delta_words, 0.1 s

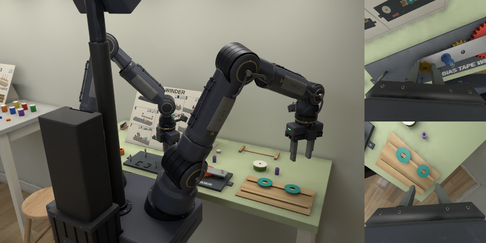R 391 510 947, 0 100 0, 96 0 28, 50. L -70 610 1157, 0 100 0, 57 0 -82, 27. Base. Camera 663, -1 37 93, 100 2 0

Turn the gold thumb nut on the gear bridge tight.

R right 0 tipaway 0 L right 1 cw 27 close 27 B500500500
